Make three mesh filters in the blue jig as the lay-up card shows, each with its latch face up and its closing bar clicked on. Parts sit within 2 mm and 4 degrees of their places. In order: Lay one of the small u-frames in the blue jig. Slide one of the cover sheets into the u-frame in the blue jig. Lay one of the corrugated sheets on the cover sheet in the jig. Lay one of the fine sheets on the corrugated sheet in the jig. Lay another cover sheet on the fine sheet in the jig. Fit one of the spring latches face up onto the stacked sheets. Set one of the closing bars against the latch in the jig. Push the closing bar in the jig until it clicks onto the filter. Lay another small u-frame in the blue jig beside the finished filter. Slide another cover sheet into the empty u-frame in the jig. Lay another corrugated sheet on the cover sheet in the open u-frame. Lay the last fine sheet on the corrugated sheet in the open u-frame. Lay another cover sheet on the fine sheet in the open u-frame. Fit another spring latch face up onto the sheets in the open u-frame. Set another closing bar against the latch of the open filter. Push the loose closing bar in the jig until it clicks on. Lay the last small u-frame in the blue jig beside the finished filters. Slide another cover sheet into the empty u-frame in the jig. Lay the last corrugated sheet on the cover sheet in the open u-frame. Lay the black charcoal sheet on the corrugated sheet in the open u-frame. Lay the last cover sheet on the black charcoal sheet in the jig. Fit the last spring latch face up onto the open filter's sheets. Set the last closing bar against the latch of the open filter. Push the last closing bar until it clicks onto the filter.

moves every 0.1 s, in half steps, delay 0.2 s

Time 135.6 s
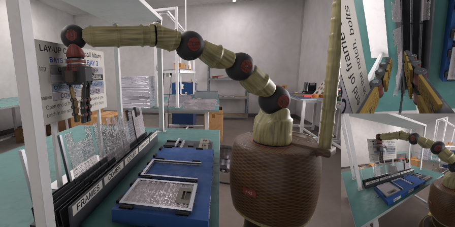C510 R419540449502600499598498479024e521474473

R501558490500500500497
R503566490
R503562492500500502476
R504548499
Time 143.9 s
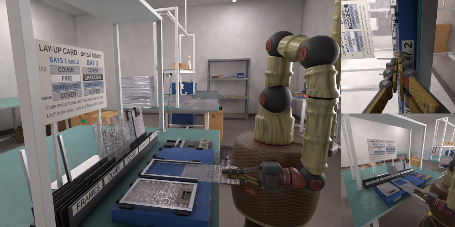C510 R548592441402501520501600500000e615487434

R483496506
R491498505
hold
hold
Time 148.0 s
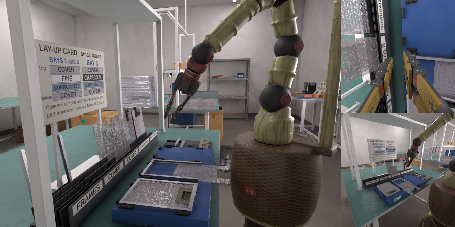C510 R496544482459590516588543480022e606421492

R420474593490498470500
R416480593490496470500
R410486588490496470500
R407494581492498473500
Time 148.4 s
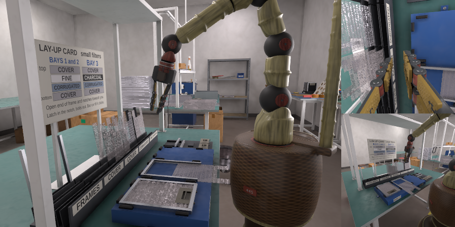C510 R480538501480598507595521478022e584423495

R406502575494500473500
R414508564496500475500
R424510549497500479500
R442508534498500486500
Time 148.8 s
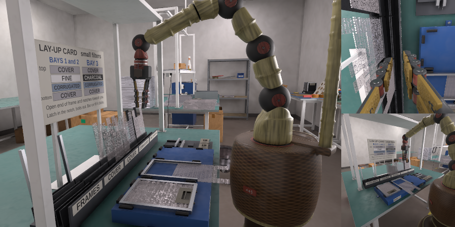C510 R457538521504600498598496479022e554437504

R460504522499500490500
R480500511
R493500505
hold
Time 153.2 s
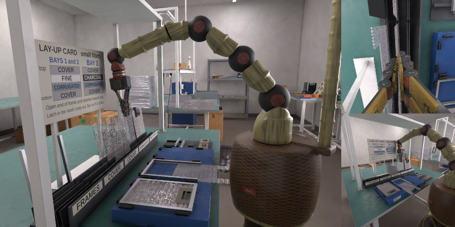C510 R443545525513599497597487479001e536452509

R569456486504500517500
R587476483505500521500
R599490476505500523500
R603492471504500525500
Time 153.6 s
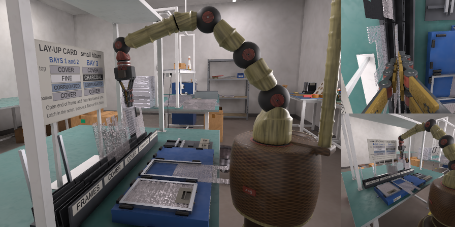C510 R453537523504600499598496479001e555437505

R605494459504500525500
R597496431506500525500
R585500403507500523500
R573506387505500523500
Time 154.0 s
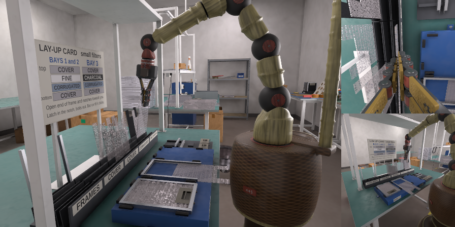C510 R474536515484599503596516479001e584424498

R565510384505500523500
R569516391504500525500
R572518397506502527500
R572520411506502527500
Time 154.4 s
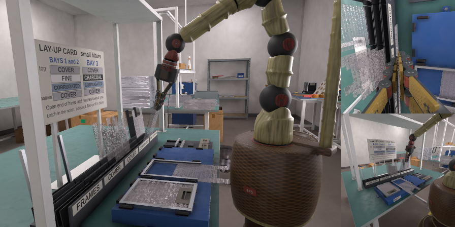C510 R491539488464593510591537481001e605421493

R568522421508502525500
R567526429509504524500
R566528433508504525500
R568528435508504525500
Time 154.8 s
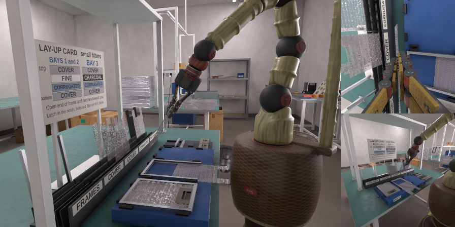C510 R505544471447583518581556482001e617424495

R570530437508502527500
R571534442508502527500
R575538446506500529500e469522465
R578542453506500529500
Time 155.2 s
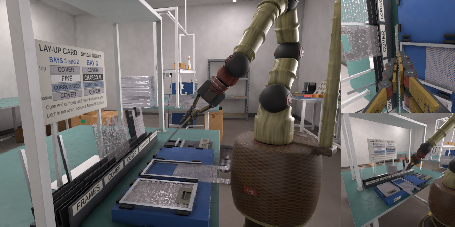C510 R520551457431568525567573486001e617430496

R581546457506498531500
R584550462504498531500
R590554465504496531500
R593558469505496533500
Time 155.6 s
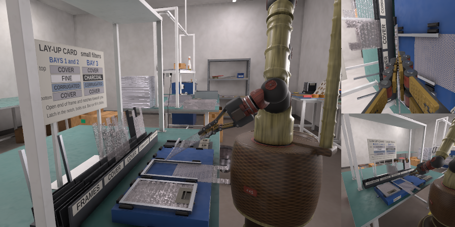C510 R535559447418551526551586490001e611437480

R595562470505494535500
R593562473503494533500
R582560478504498531500
R565558485504502527500
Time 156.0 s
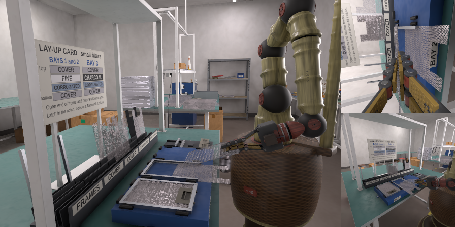C510 R555571439407528523528596495001e620455451

R546558489505506523500
R531554492503508519500
R521544497504508515500
R512532500503506508500
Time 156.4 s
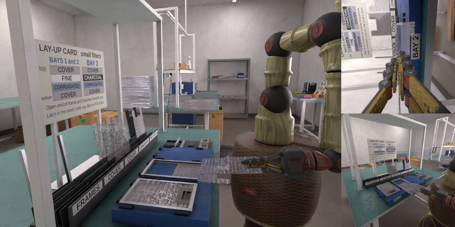C510 R568584435403508524508600498001e631477433

R506516503501504504500
hold
hold
hold
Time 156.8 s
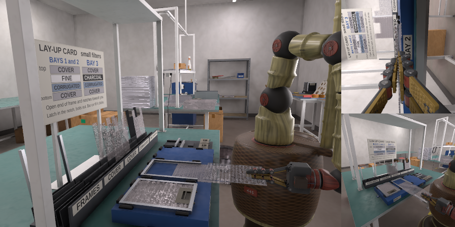C510 R570590434404501527501600500001e633485428

hold
hold
R498498502
R497498504
hold
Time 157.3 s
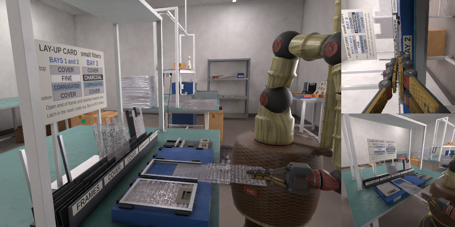C510 R570590434404501527501600500001e633485428

hold
hold
R493502503
R489504504
R485504506
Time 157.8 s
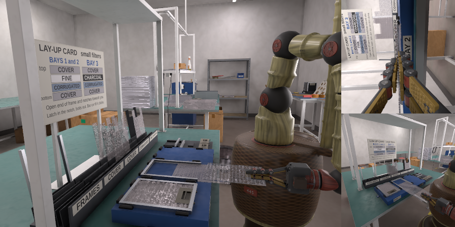C510 R570590434404502527502600500001e633485428

R483502506
R485500506
R485498504
R488496500
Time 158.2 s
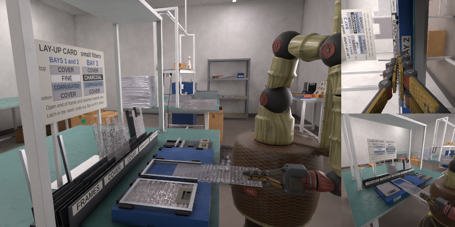C510 R566591435404501528501600500001e630486427

R488496498
R486498500500498500500
R483498506500496500500
R478498515500494500500
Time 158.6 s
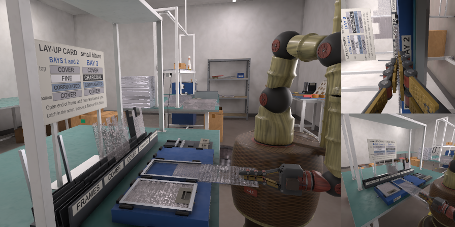C510 R564591435404502527502600500001e628486426

R471498518500492500500
R463500521500492502500
R456500522500492502500e467506505
R452500521e459508506
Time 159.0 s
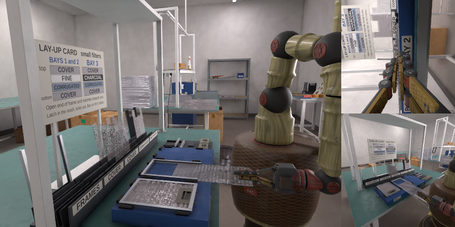C510 R557592438403501522501600500001e624486427

R451500519500498502500
R456500514
R464498509
R475496508
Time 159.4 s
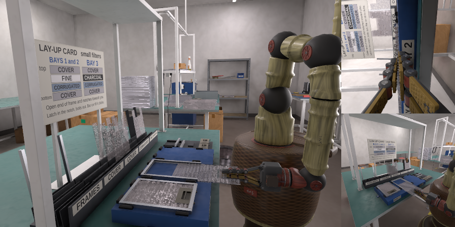C510 R547592441402500520500600500001e615488428

R483496508
R491498505
hold
hold
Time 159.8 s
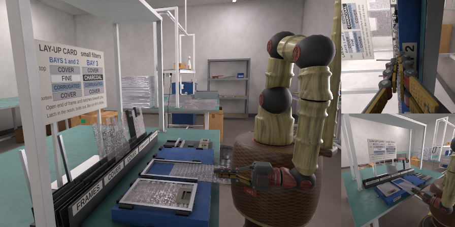C510 R543592442402500520500600500001e610487428

hold
R506494501
R510492501500500498500
R508494501
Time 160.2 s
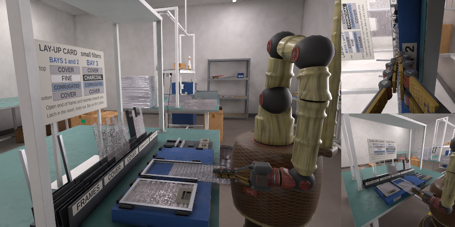C510 R543592442402500520500600500001e611487428

R504496503500500500510
hold
hold
hold
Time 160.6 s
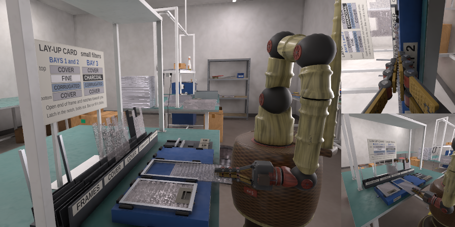C510 R544592442402500520501600501005e612486429

hold
hold
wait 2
R518498499
R539498494
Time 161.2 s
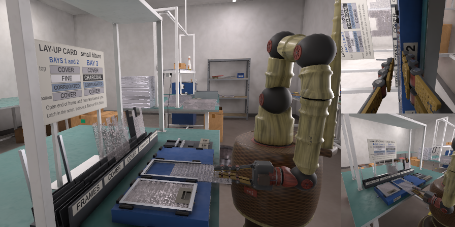C510 R544592442402500520500600501016e612486429

R562496489
R573490486498500498500
R567460488496502489500
R547426495495502479500
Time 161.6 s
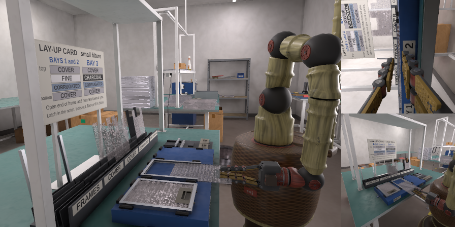C510 R554591440402500520501600501016e623486429

R508404511495504467500
R472398526494504461503
R443414544493506463500
R427438556495506465500
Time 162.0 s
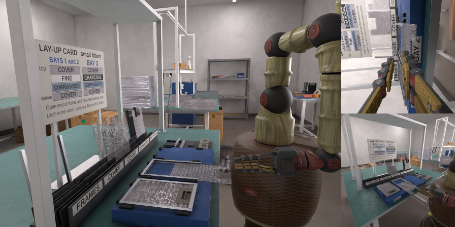C510 R559574440405523521523597496016e621456451

R423454559496506469503
R427460556496506473500
R432462553498504475500
R432464551498504475500
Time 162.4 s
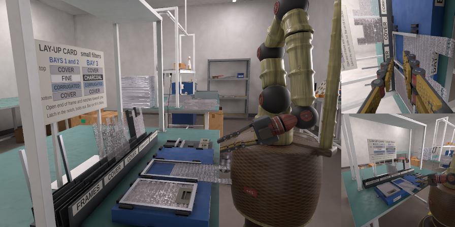C510 R543564452414546523546589491020e612438482

R434466553498504473500
R435466555498504473503
R435464557497502477500
R437464559495502477500
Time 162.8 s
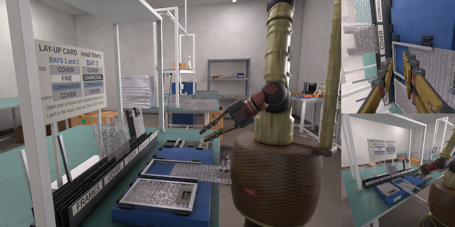C510 R530557463426563524562577488023e618431499

R438466564496504475500
R438468568498504475500
R438470576498502475500
R438468580495502477500
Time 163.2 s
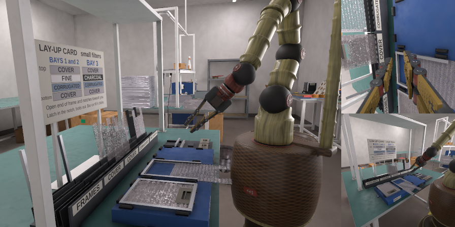C510 R517551475440577522575564484023e623425499

R441468584493502479500
R447472587495500479500
R450474590495500479500
R452474596495500479500
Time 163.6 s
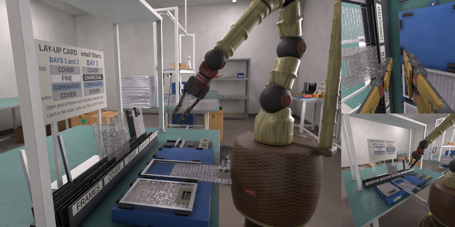C510 R506546490452586519584551481023e617420494

R450474604493498479500
R449474612491498478500
R448474620491498476500
R446476621494498475500
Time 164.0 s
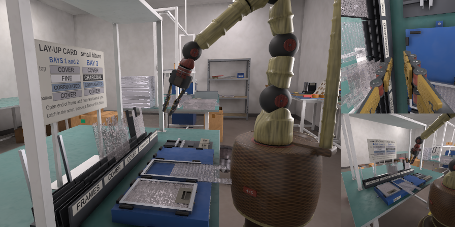C510 R495541511467593512591535479023e604419495

R442480619494498475500
R435488614494498475500
R429494609494500475500
R422500602494500475500
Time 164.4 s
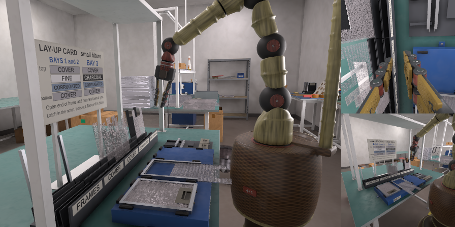C510 R483537536484599504596516479023e581424506

R422504594496500475500
R426508578497498477500
R434510561499500480500
R451508543500500486500
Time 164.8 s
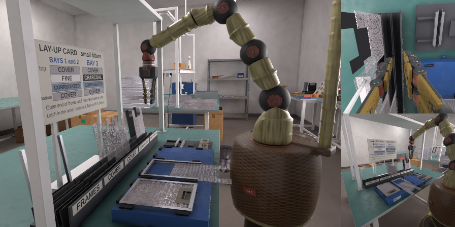C510 R467538557503600498598496479023e554439520

R467506530501500490500
R486500514
R497498504
hold
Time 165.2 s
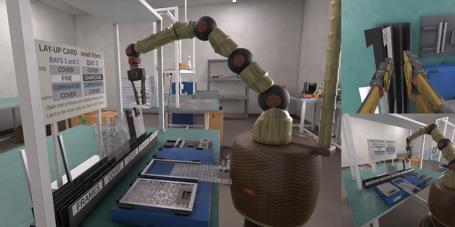C510 R457540566514599497597486479023e542451526

R502498498500500500500
hold
hold
hold
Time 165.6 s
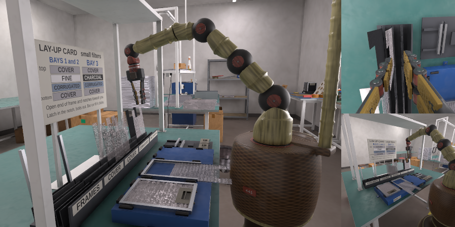C510 R456540566514599497597486479023e542451526

hold
hold
R506494499
hold
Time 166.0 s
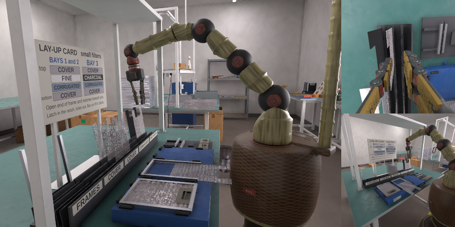C510 R456540566514599497597486479023e542451526

hold
hold
R498512498
R495528495
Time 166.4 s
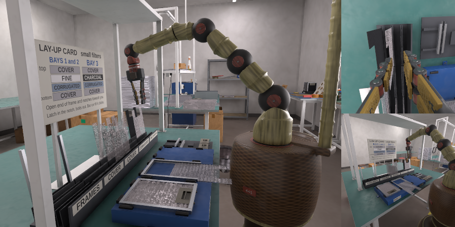C510 R457540566514599497597486479023e542451526

R489548492
R487558492
R493564493
R501560494500500502478
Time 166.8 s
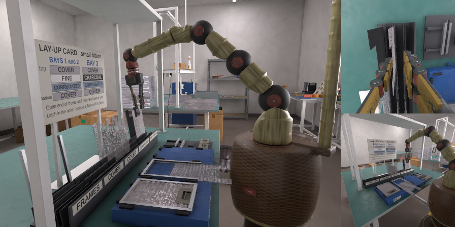C510 R454551565514599497597485479023e539455527

R505546497
R506528499
R506512499
R504502499
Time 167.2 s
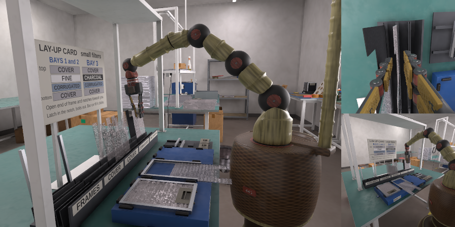C510 R454561564514599497597486479022e537457527

hold
hold
hold
hold
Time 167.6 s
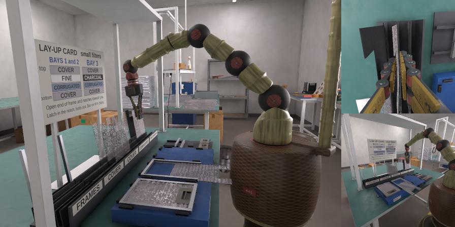C510 R454561564514599497597486479001e537457527

hold
R502486500
R500474500
R500468500
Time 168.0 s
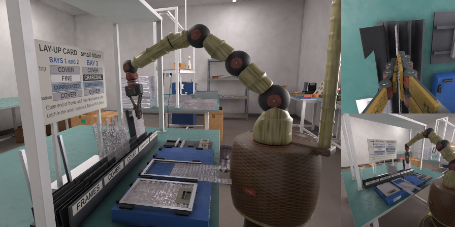C510 R454560564514599497597486479000e537457527

R500468500
R498464502
R498456502
R496448501
